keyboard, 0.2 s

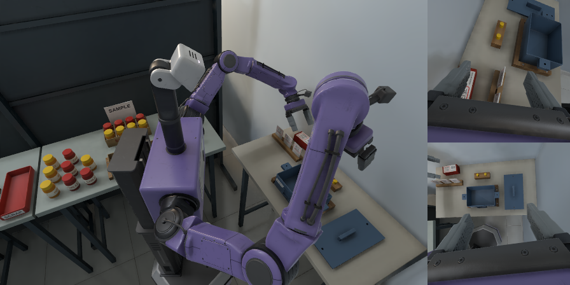R 288 401 371, 45 85 27, 52 0 -85, 94. L 407 754 860, 33 67 -67, -87 -7 -49, 94. Base. Camera 934, -2 70 71, 100 3 0

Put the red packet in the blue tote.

L> d7 f5 w8 i1 q1 l2
